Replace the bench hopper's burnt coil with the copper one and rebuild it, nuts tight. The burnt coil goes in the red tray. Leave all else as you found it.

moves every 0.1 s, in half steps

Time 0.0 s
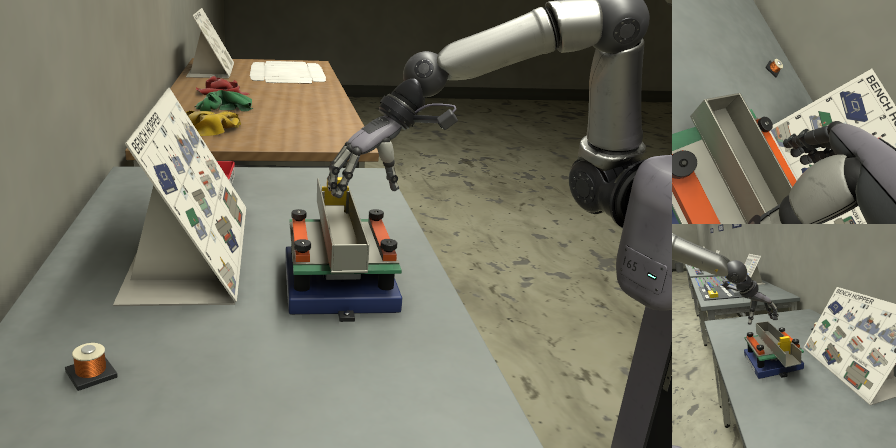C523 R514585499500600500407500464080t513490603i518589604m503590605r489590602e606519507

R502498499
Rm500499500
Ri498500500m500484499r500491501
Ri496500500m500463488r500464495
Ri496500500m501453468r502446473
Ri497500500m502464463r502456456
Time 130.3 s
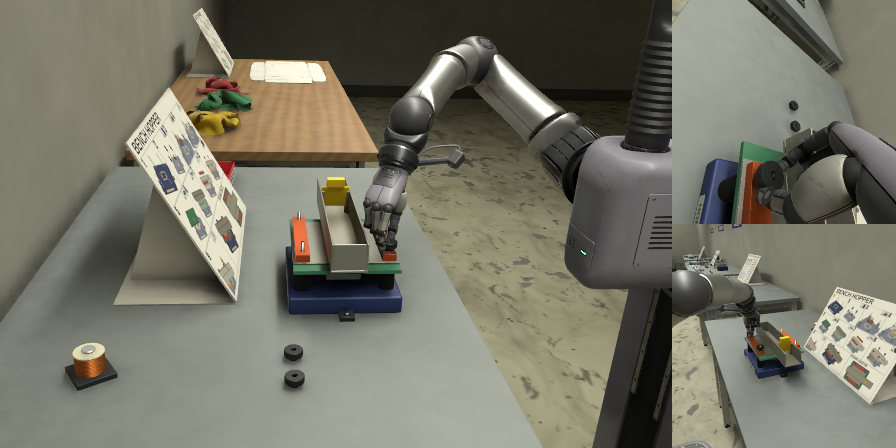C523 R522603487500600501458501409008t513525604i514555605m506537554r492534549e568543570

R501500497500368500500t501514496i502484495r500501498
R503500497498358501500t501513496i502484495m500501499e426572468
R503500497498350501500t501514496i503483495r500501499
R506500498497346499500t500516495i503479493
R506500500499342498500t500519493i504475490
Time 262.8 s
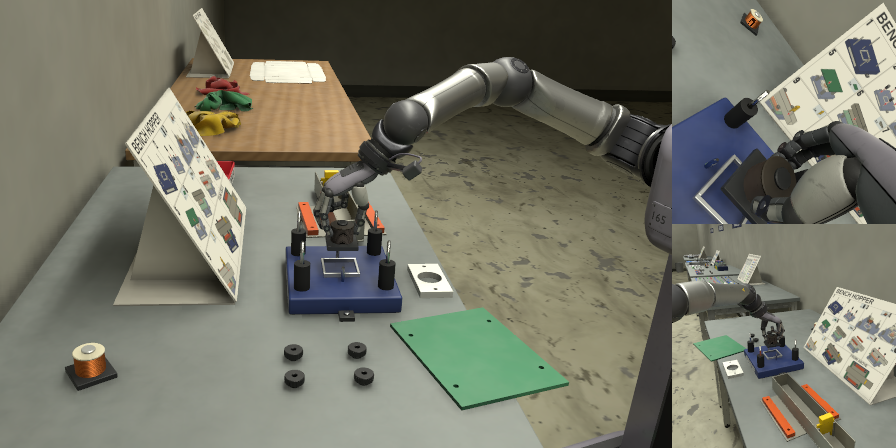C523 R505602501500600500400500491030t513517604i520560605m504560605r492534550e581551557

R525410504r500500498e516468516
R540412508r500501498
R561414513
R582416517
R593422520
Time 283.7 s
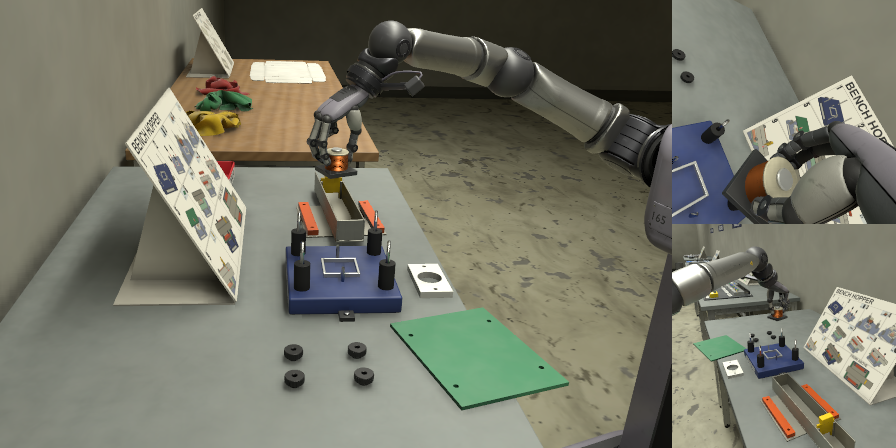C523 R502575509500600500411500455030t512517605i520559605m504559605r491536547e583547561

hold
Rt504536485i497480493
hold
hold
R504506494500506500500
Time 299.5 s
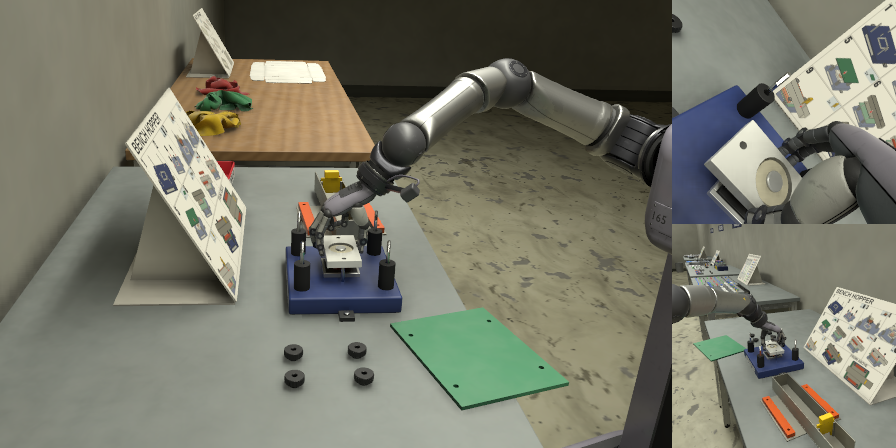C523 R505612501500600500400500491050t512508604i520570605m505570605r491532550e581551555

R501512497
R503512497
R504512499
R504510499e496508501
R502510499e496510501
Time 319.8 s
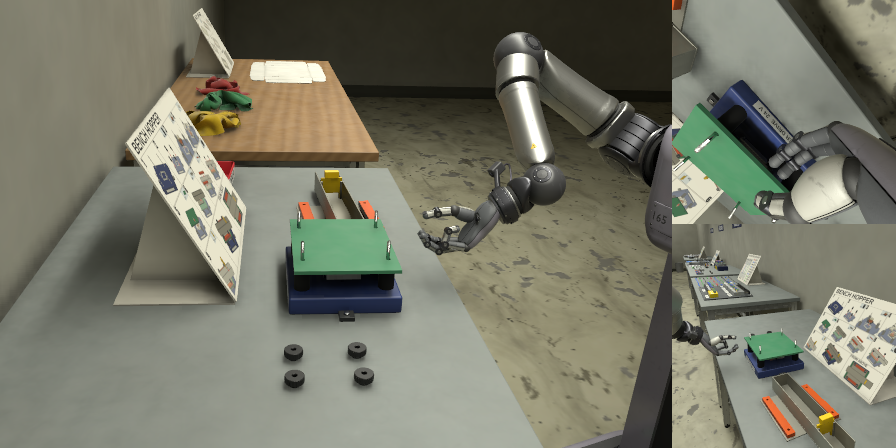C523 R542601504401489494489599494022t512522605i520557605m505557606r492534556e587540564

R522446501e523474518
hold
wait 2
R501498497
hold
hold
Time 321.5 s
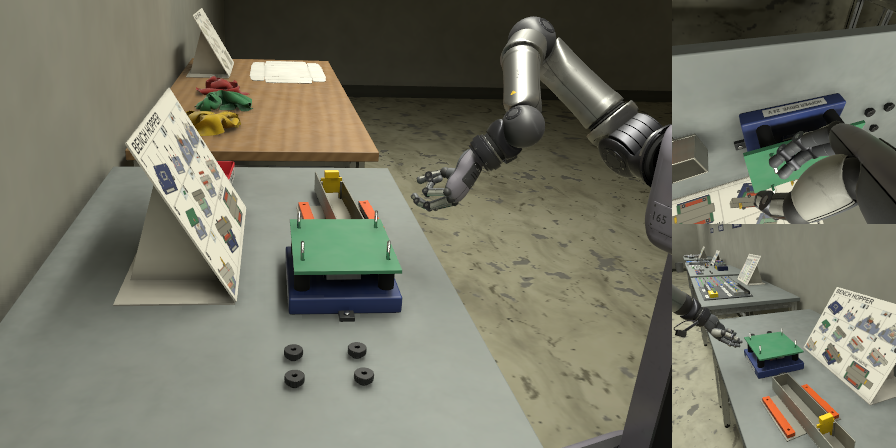C523 R540593525426534557476566429022t512522605i520557605m505557606r492534556e598534581

R514472529375610474500e539502561
R514466516377608473500e539508559
R514460504385600471500e535512556
R511456496394592472500e531514549
R508456491409578473500e527514542
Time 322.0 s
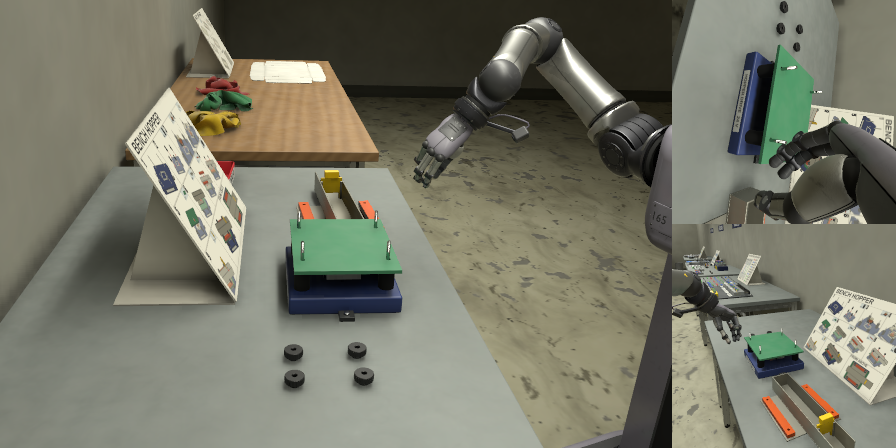C523 R544589528476587542430514430022t512522605i520557605m505557606r492534556e606536593

R505458490425564477500e520512534
R503466491443548481500e515512525
R502476493462532487500e509508516
Re505504509
hold
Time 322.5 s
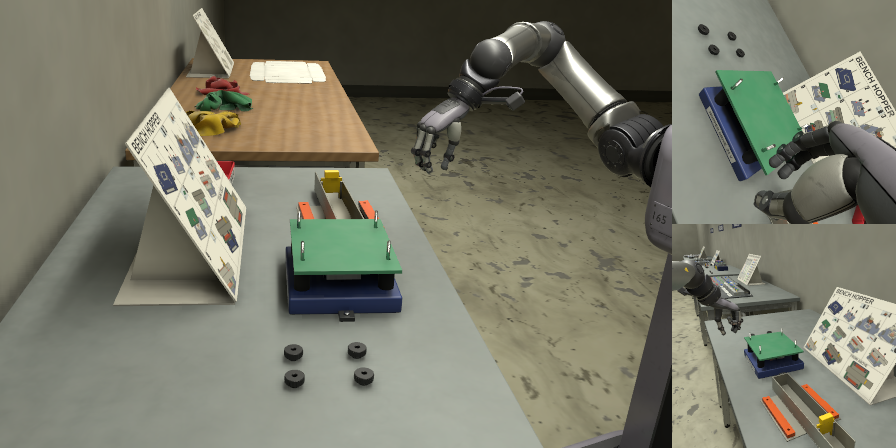C523 R546582525500600501408500461022t512522605i520557605m505557606r492534556e609538598

hold
R502498499500500500500
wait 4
R499500498
R499502496
hold
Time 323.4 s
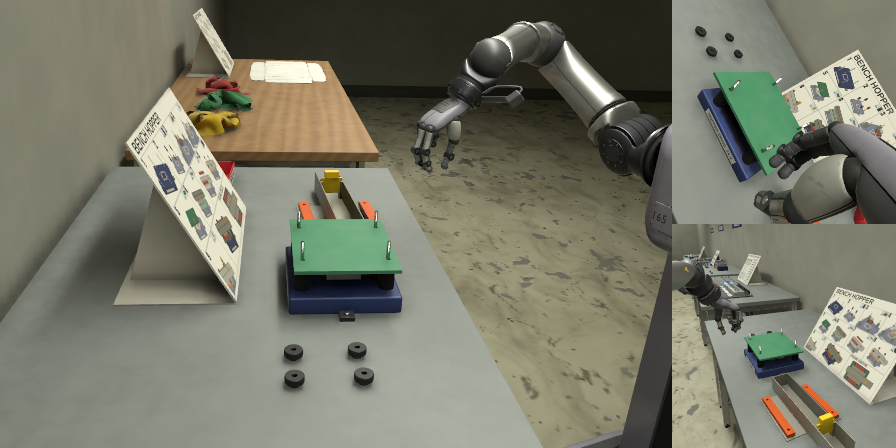C523 R546582525500600500408500462022t512522605i520557605m505557606r492534556e608538598

hold
hold
R502498499
B506502496
B516507489
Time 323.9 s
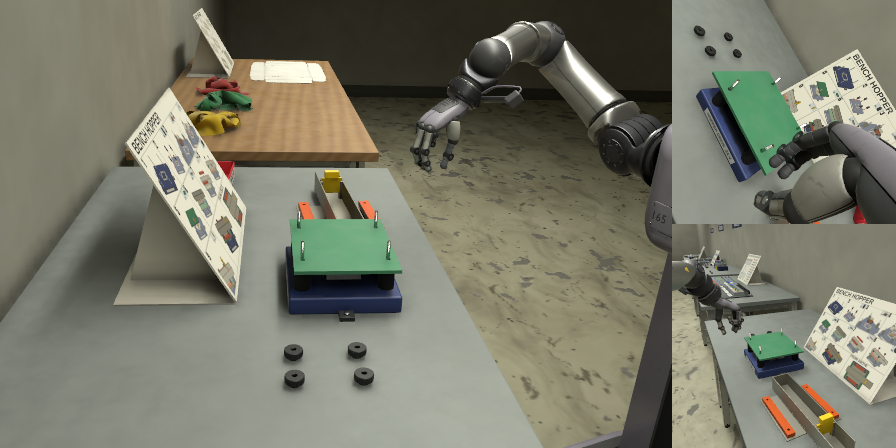C523 R545582526499600500407499462022t512522605i520557605m505557606r492534556e608538598

B528512480
B539516472
B549519465
B555522460
B559523458
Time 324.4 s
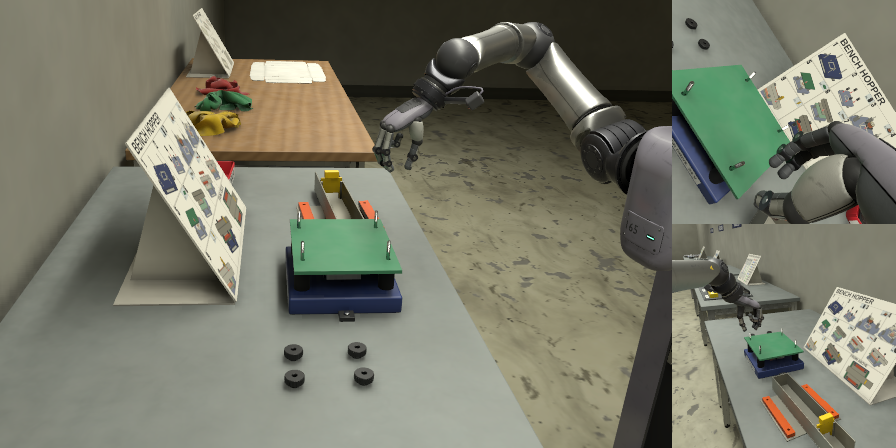C523 R527582523500600500404500474022t512522605i520557605m505557606r492534556e600538589

B560523457
B558523458
B553521462
B546518467
B537515473
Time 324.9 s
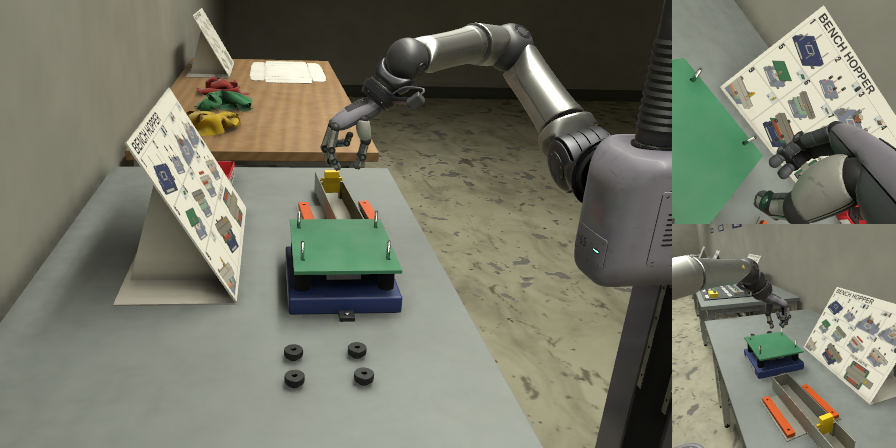C523 R505582524500600500401500487022t512522605i520557605m505557606r492534556e586538578

B526511481
B513506490
hold
hold
hold
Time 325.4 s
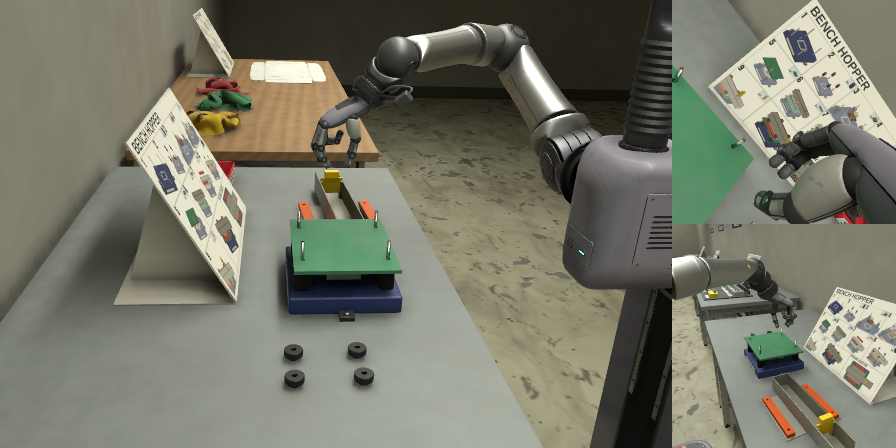C523 R502582525500600500400500490022t512522605i520557605m505557606r492534556e583538576

hold
hold
hold
hold
hold
Rt500496500i500505501m500502500r500500501
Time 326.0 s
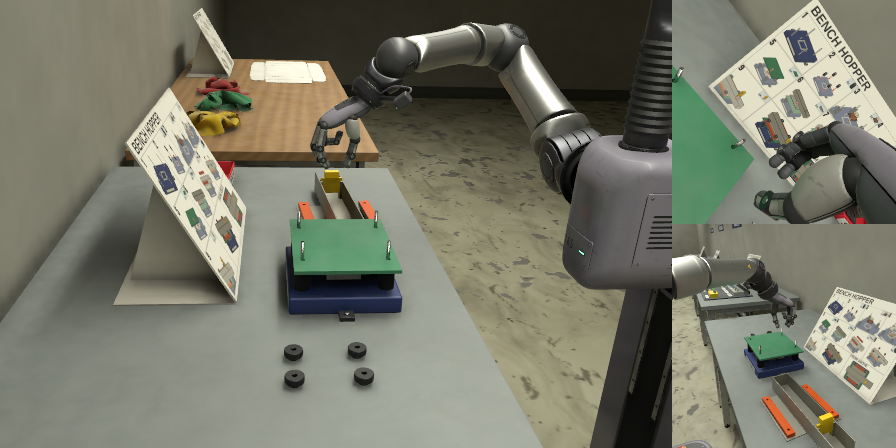C523 R502582525500600500400500490022t512522605i520557605m505557606r492534556e583538576

Rt500486501i499516502m500511501r500499513
Rt500475500i498526500m499523501r498511535
Rt500472498i498526498m499527500r497536545
Ri498517497m499523498r496556532
Rm499513498r499540514
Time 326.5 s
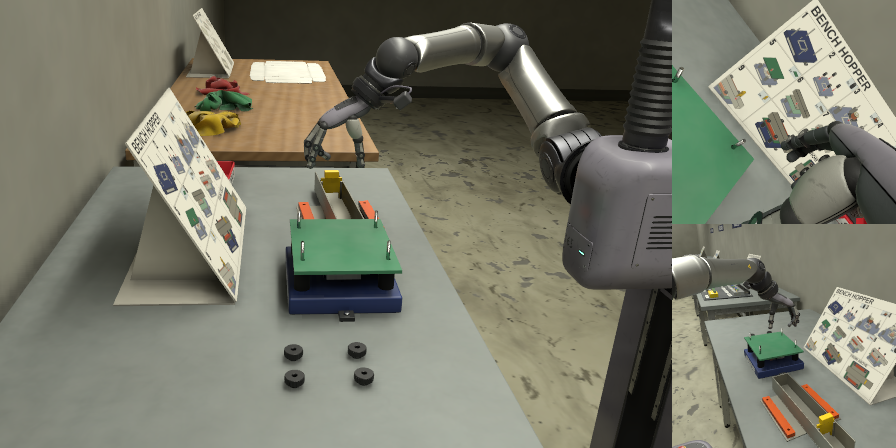C523 R502582525500600500400500490079t512494604i518587605m504584606r489564603e583538576

Rr501522500
Rr501510498
hold
hold
hold
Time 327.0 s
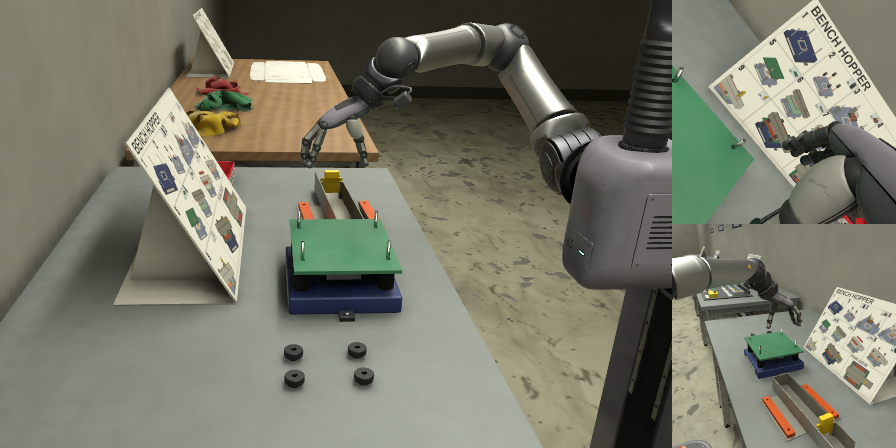C523 R502582525500600500400500490080t512490603i517587605m503590605r489590602e583538576

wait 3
R503506514t500507501i500496500m500495500r500495500e501522516
R503512535i500496500e505548534
R505524566i500497500m500495500r500495500e510586556
R507532590i500501499m500495500r500496500e515616565
R508538607i501503498e521636565
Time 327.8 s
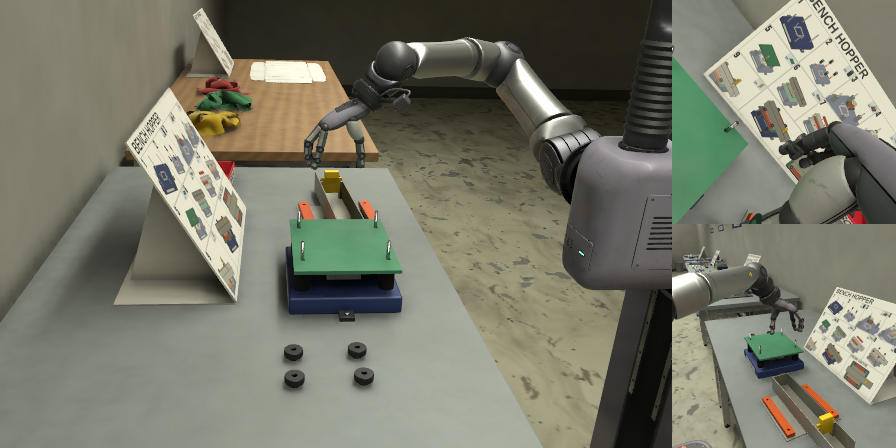C523 R503585534500600500401500490072t512497604i517579607m503584605r489584602e584549583

R509542615m500498500e528638554
R508544620t500505501i500505499m500499500e534626539
R509544621502502499500t501500500i500503498
R509544623t500499500
R510544619i500500499
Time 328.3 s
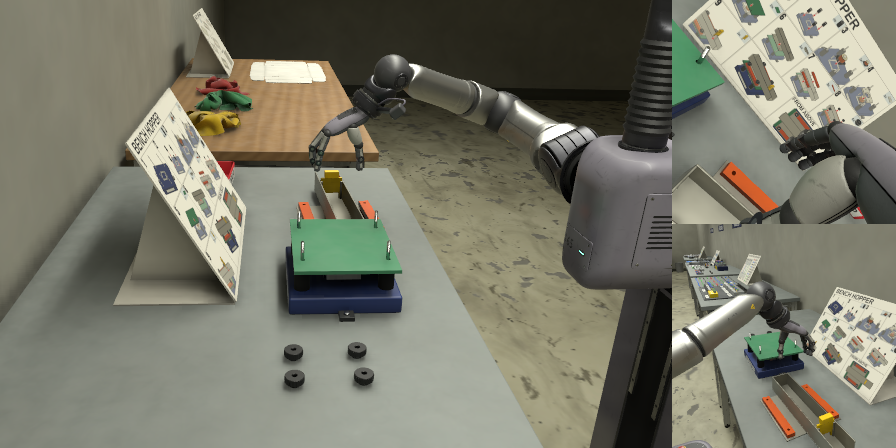C523 R504595559500600500400500490070t513498605i517581606m503581605r489582602e592575592

R508550607
R508554588500502500500e530550503
R504558558
R502554533
R502538512502500499500
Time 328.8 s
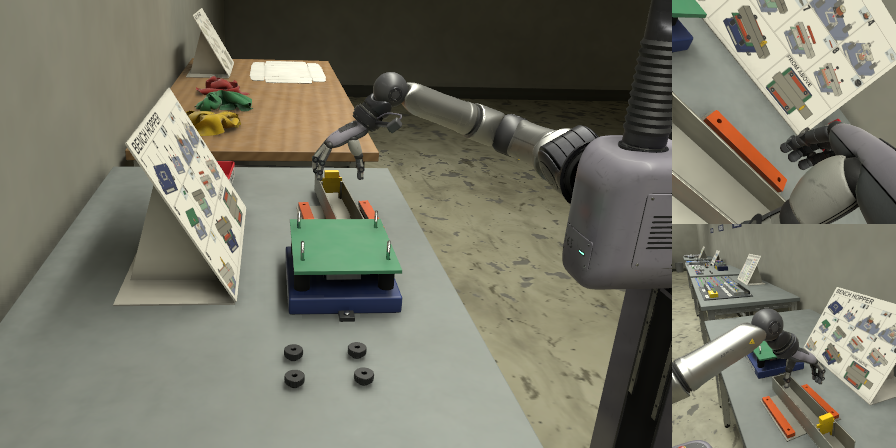C523 R505606576500600500400500491072t512497604i517582605m504581605r489582602e598586593

hold
hold
hold
hold
R500514500500494500500
R501530502500488500500
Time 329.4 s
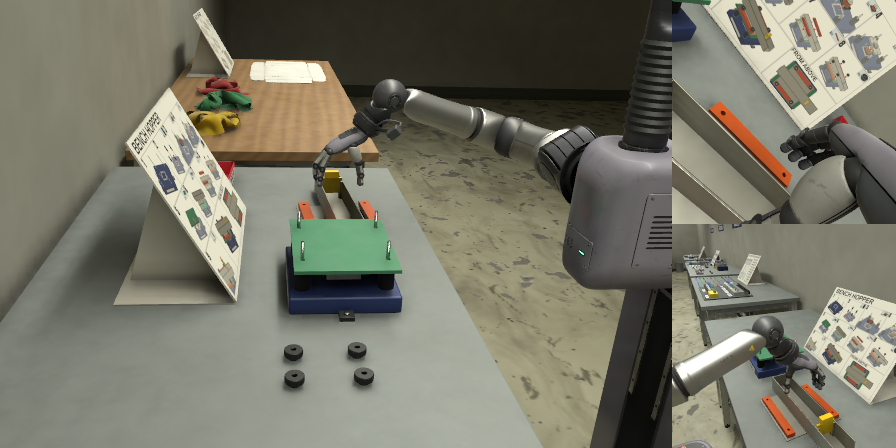C523 R506609577500600500400500490072t512497604i517582605m504581605r489582602e599587593

R501544502500486500500
R501548502500490500500
R502548499500494500500
R501546497
R501532497
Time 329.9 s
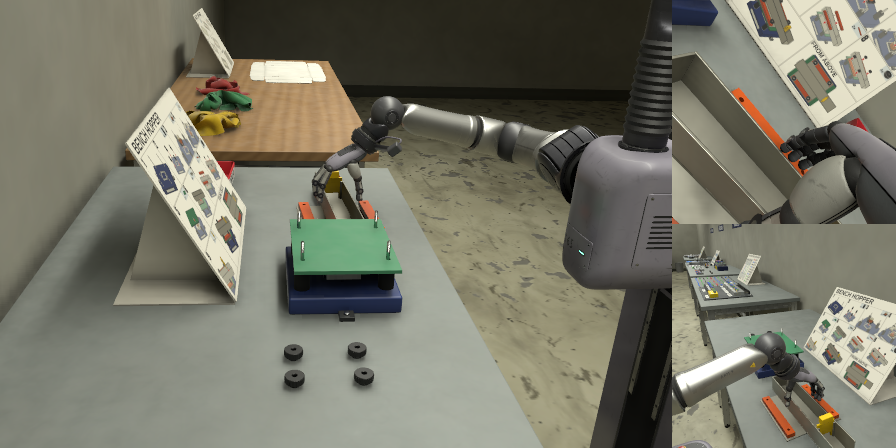C523 R506619577500600500401500484072t512497604i517582605m504581605r489582602e600589592

hold
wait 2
R499498498
hold
Rt500505500i500496500m500495500r500495500
hold
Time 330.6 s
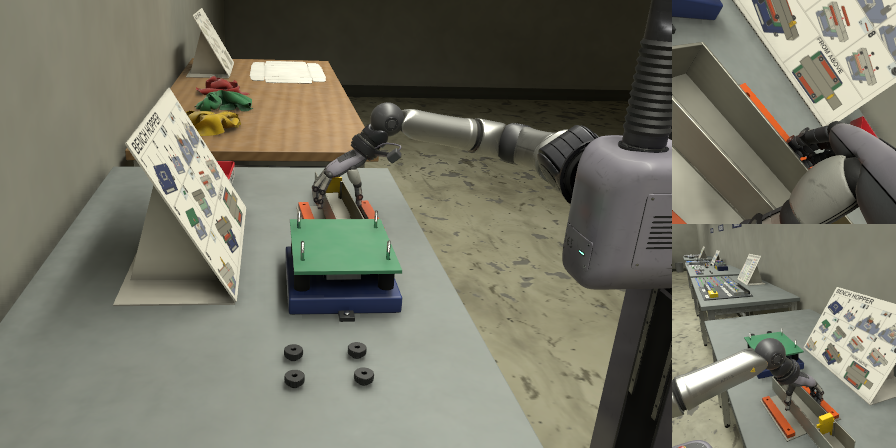C523 R506621577500600500401500483067t513499604i517580606m504579605r489580602e601590592

Rt500505500i500496500m500495500r500495500
Rt500505500i500496500m500495500r500495500
Rt500505500i500496500m500495500r500495500
Rt500505500i500496500m500495500r500495500
Rt500505500i500496500m500495500r500495500
Rt500505500i500496500m499500500r500495500
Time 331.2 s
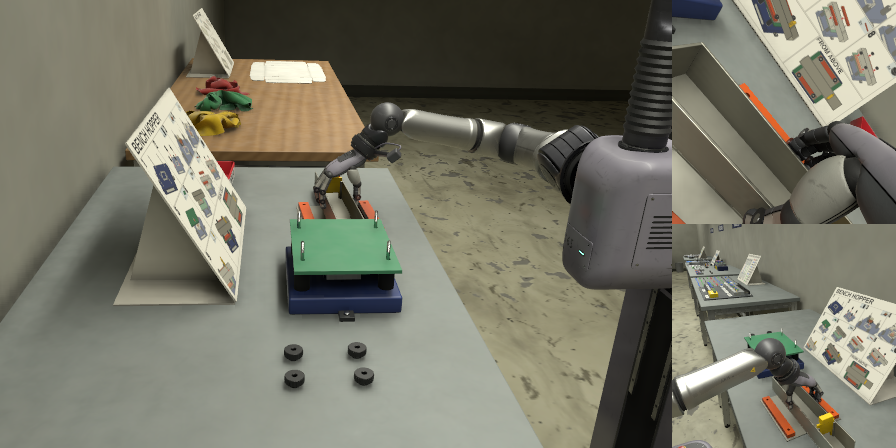C523 R506621577500600500401500483053t513506604i517572605m503572605r489572602e601590592

Rt500499500i500496500m500501500r501500500
Rt500510500i500496500m500497500r500499500
Rt502530495i500484499m500490499r500496500
Rt504548484i500474495m500485497r500493500
Rt505551479i499470493m500483496r500491499
Rt506551478i499469492m501482496
Rm501481496
Ri500468492r501491499
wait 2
Rt505551477r500501500
Ri500476495
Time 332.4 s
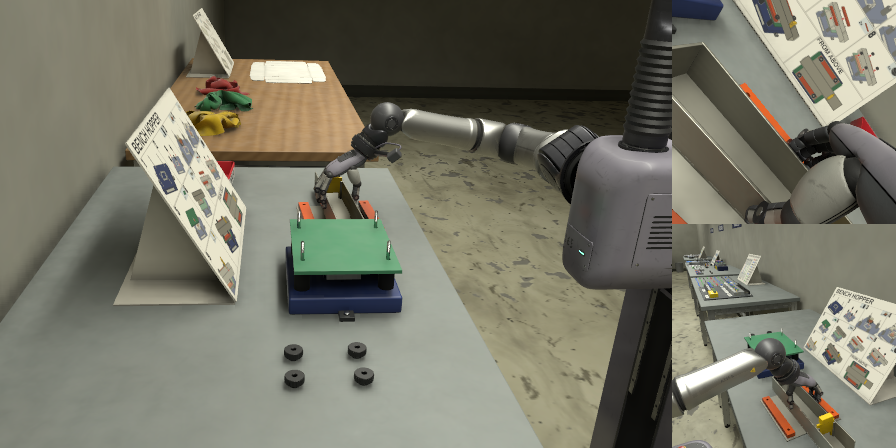C523 R506621577500600500401500483049t513509605i517571605m504571605r489572602e601590592

hold
Rm500481495r500498500
Rt505549478i499474495m500480495r500496500
Rr500493500
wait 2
Rr500498500
Rr501497500
Rr501495500
Rr501493499
Rr501492499
Rr501491499
R499488498
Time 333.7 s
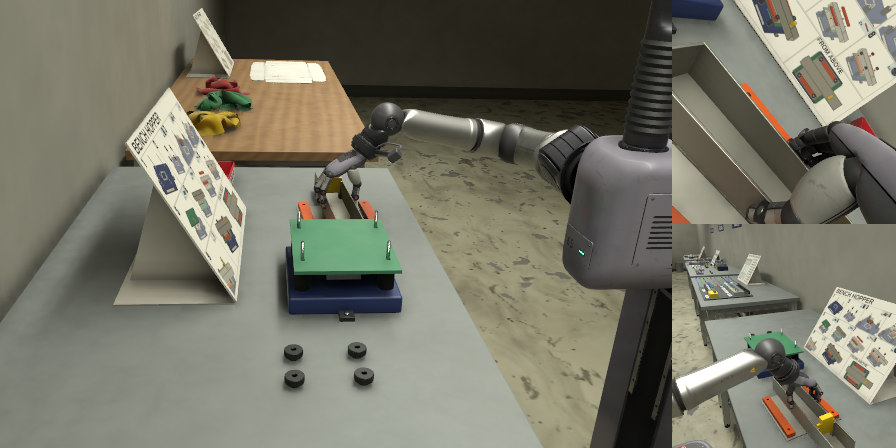C523 R506621577500600500401500483049t513510605i517572605m503572606r490572602e601590592

R499468498
R499446498
R499424498
R501410497
R501410497
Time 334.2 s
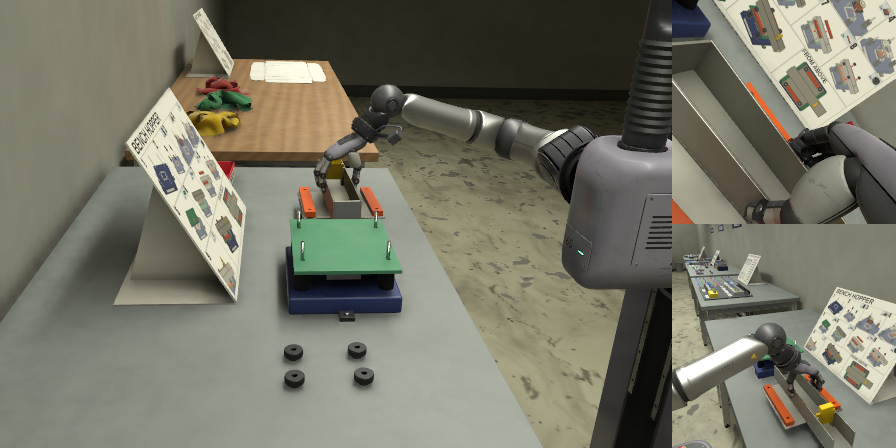C523 R505610577500600500401500484049t515510605i517572605m503572606r490572602e599587593

R501410496
R503414497
R503414495
R501416491
R500426475
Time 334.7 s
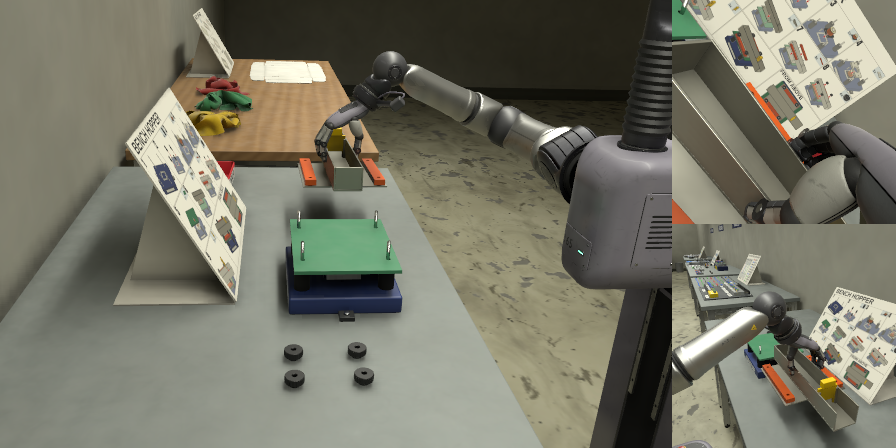C523 R505594577500600500401500483049t515510605i517572605m503572606r490572602e595581593

R501438451
R502456430500502500500
R501472415
R501484407501504502500
R500492405
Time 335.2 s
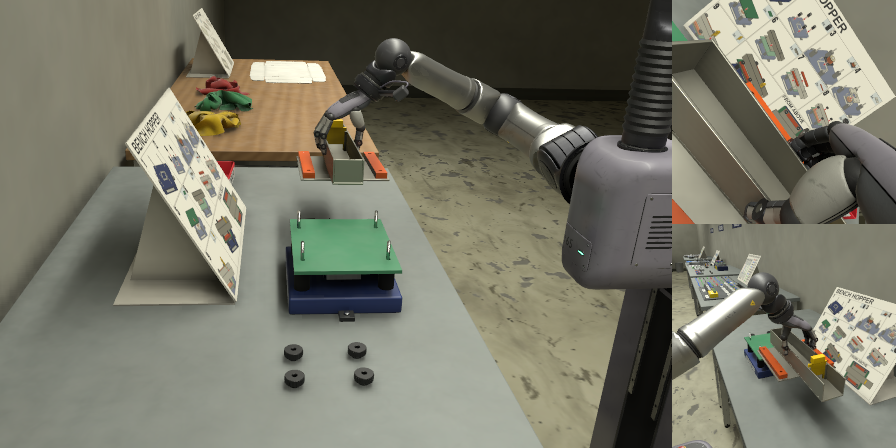C523 R505587562500600500401500485049t515510605i517572605m503572606r490572602e592574592

R500494405
R501494403500502500500
R501494403
R501494403500504500500
R502492405
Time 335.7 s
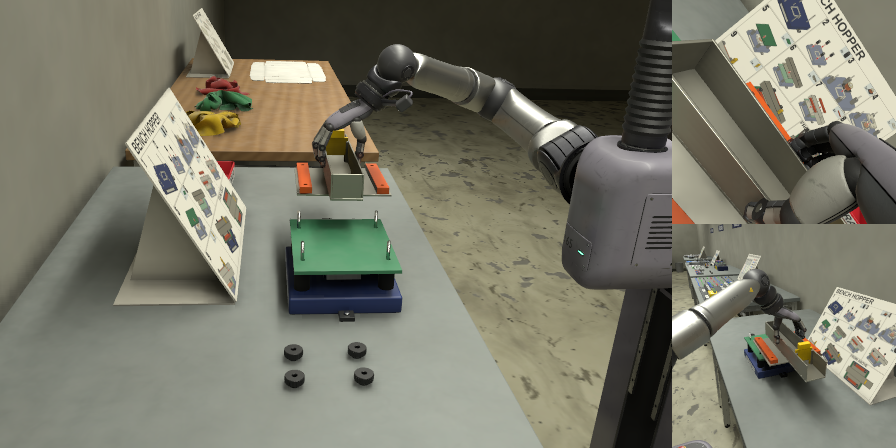C523 R505588542500600500401500487049t515510605i517572605m503572606r490572602e586566589

R502492405
R502492405500502500500
R502492405500502500500
R500492405500504500500
R500492405
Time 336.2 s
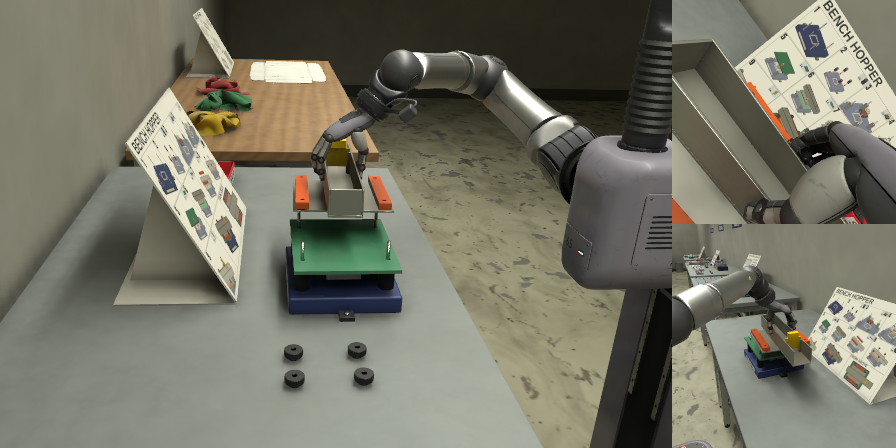C523 R505588522501600501401501489049t515510605i517572605m503572606r490572602e578554583

R502494405
R502492405499502503500
R501496415
R501504434
R503508459500502500500
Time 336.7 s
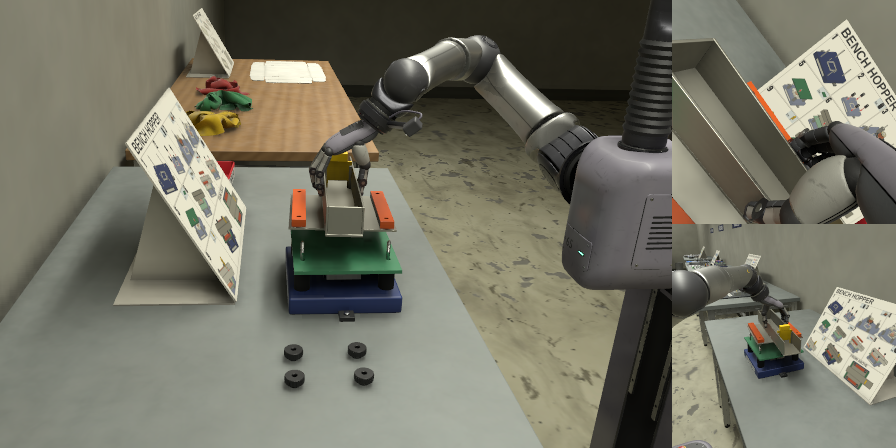C523 R504588506500600500400500490049t515510605i517572605m503572606r490572602e570543572

hold
hold
R503494497
hold
hold
hold
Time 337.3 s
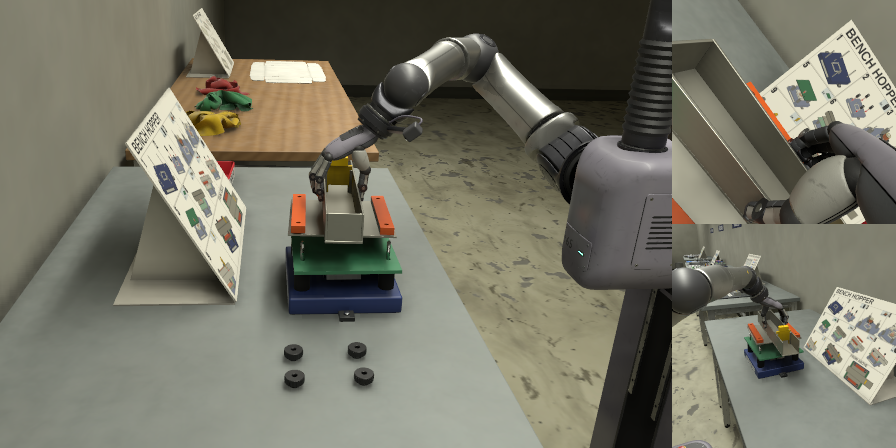C523 R504590504500600500400500491049t515510605i517572605m503572606r490572602e568542570

hold
R504490499
hold
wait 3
R506494498503496501500
R508496497506494500500
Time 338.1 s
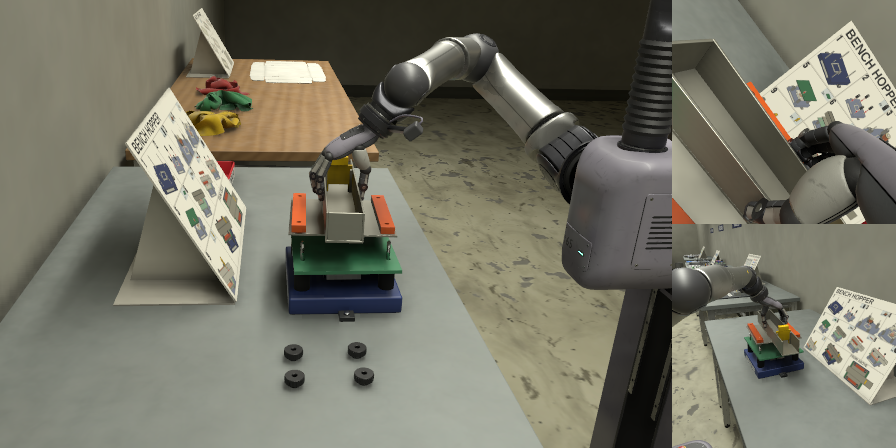C523 R505590504500600500401500490049t515510605i517572605m503572606r490572602e568542571

R508496497508492499500
R508496497508492499500e496506501
Re497506503
R504494499502496499500
hold
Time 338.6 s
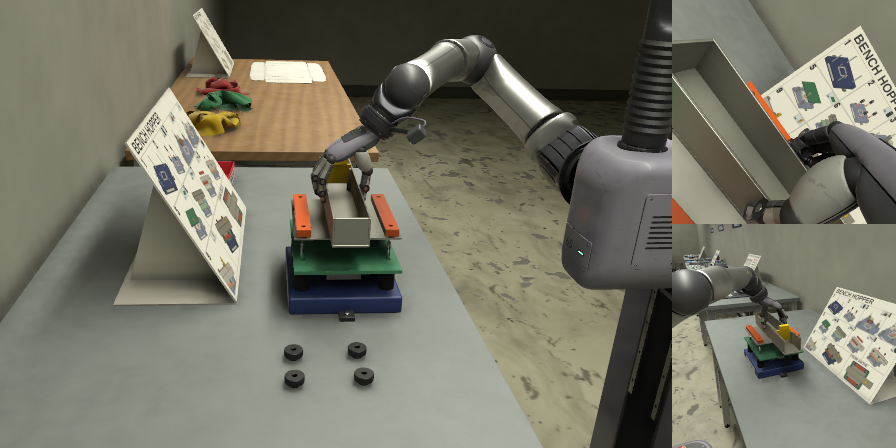C523 R505590504501600504401501486049t515510605i517572605m503572606r490572602e568543571

hold
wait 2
R503496497
R503500497
R503504497503500501500
R503506497
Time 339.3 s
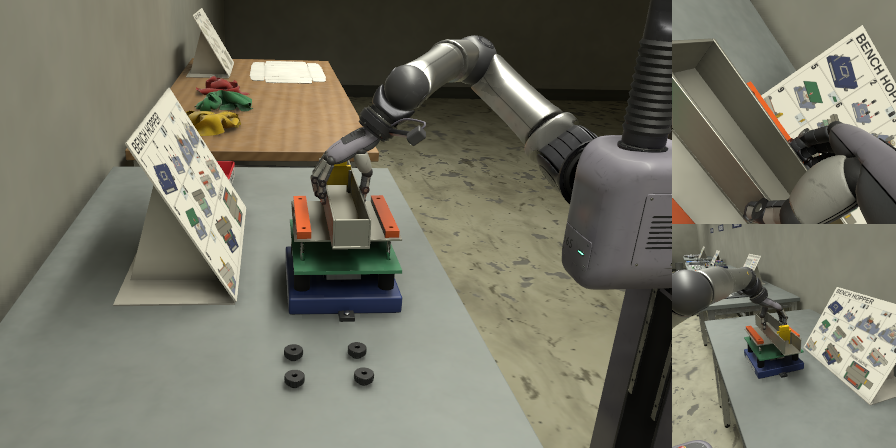C523 R505591504501600504401502485049t515510605i517572605m503572606r490572602e568543571

R501506497
R501504497
R504504499
R504506499
R504506499
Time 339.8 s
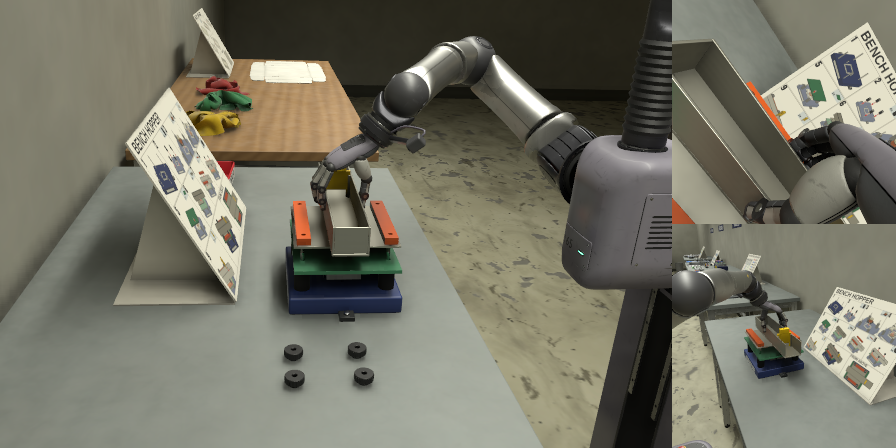C523 R505594504501600505401501485049t515511605i517573605m503572606r490572602e567544571

R504506499
R503506497
R503506497
R503506497
R504504499
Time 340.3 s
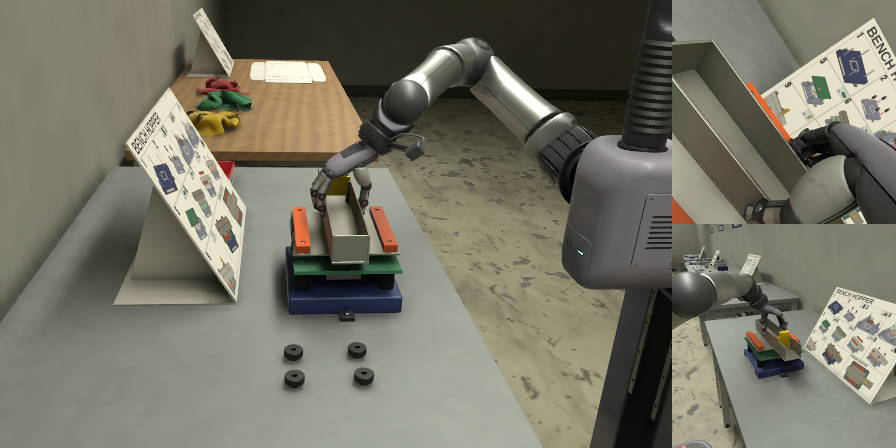C523 R505597504501600505401501485049t515511605i517572605m503572606r490572602e566544571

R504504499
R504506499
R503506497
R504508499
R502510499
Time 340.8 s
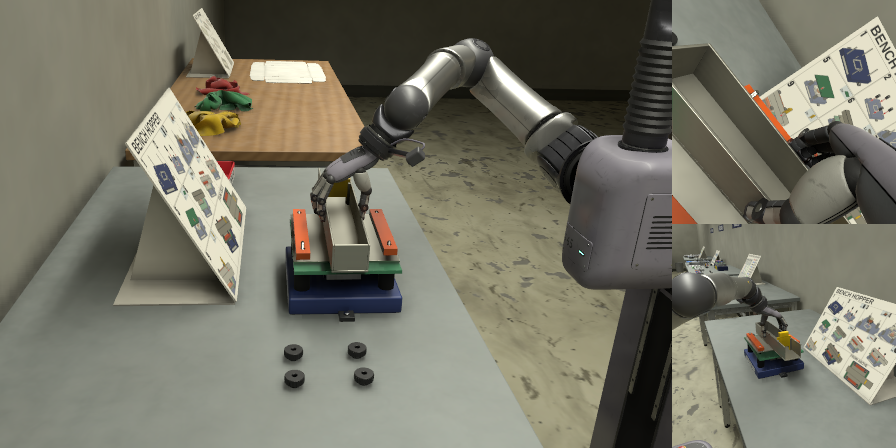C523 R505598504500600505401501485049t515511605i517572605m503572605r490571602e566545571

R503512501
hold
R503510501
R502494499
hold
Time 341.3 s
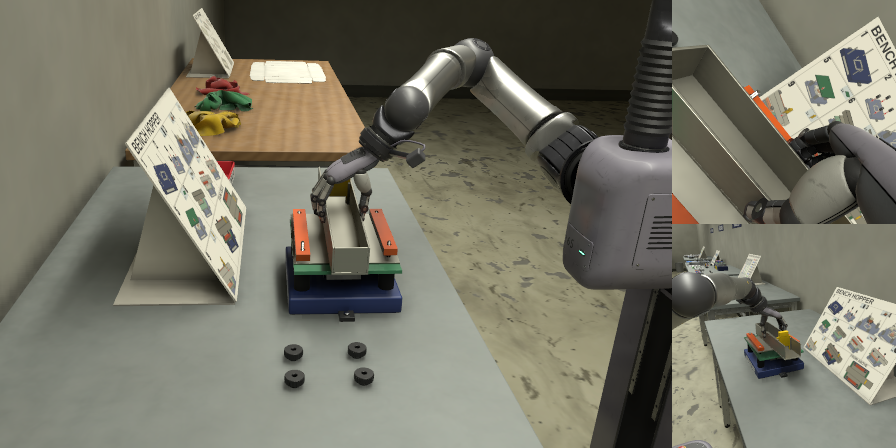C523 R505599503500600505401501485049t515511605i517573605m503572605r490572602e566545570

hold
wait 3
R503486503
R503478503
R503470503
R503462503498502501500
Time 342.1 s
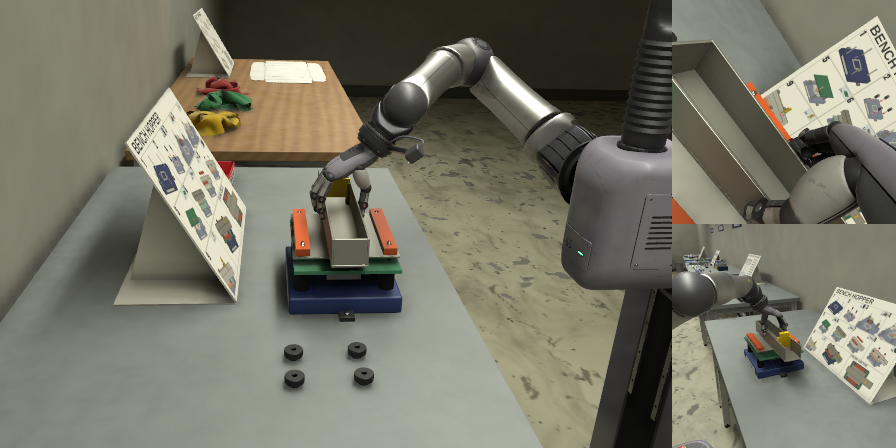C523 R505597504501600505401502485049t516511605i517573605m503572605r490572602e567544571

R504460501
R503462497
R503464497
R504466499
R504472499
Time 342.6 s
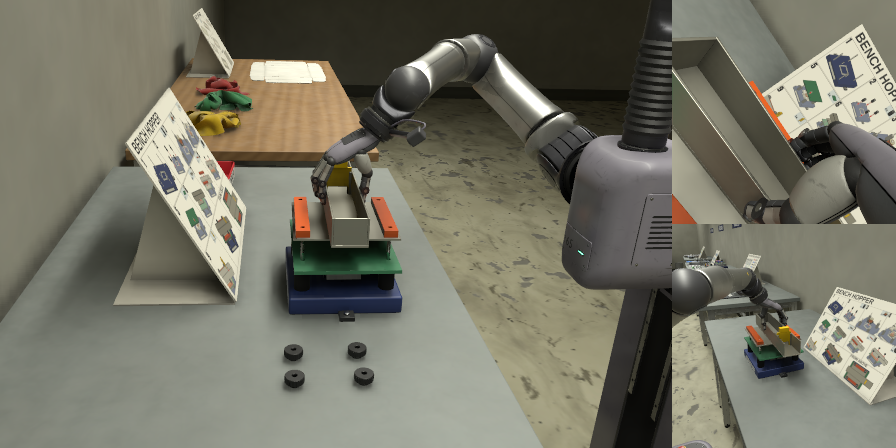C523 R505591504501600504401501486049t516511605i517573605m503572606r490571602e568543571

hold
hold
hold
R504494499
R503498497503498501500
R503502495504496501500
